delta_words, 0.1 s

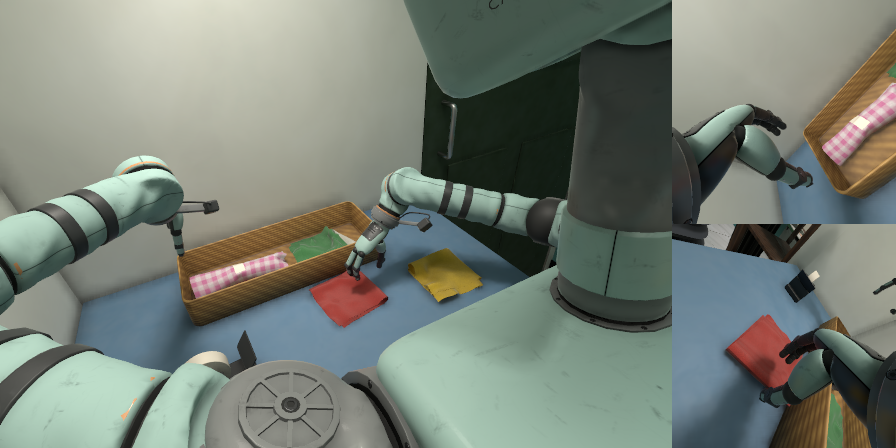R 29 540 608, -5 100 4, -85 -2 -53, 50, tips 13 8 105, 17 71 105, 3 70 105. L -333 368 543, -15 98 12, 42 17 -89, 68, tips 13 1 105, 18 -80 105, 3 -80 105. Base. Camera 1370, -5 56 83, 100 8 0

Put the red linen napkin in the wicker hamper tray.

R down 9 near 1 tipaway 0t500500500i500500500m500500500 L right 0 open 1t500500500i500500500m500500501 B500500500
